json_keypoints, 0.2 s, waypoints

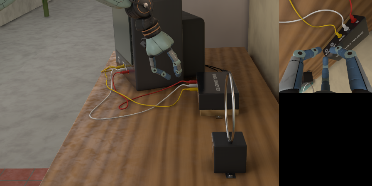R 672 256 135, 41 4 -91, 90 12 41, 26, tips 0 -21 146, 18 11 146, -19 11 147. Base. Camera 659 -1069 569, -8 93 -35, 100 6 -6
{"arm": {"points": [622.9, 251.3, 244.6, 651.2, 253.0, 125.7, 693.0, 258.5, 144.8], "thumb": [0.0, -20.9, 146.1], "index": [18.0, 11.0, 146.2], "middle": [-18.5, 10.6, 146.6]}, "base": [0.0, 0.0, 0.000]}

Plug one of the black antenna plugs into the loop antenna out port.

{"arm": {"points": [626.9, 246.7, 246.1, 652.5, 255.9, 127.0, 694.9, 253.9, 144.8], "index": [17.4, 11.5, 145.9], "middle": [-18.7, 10.6, 146.6]}}
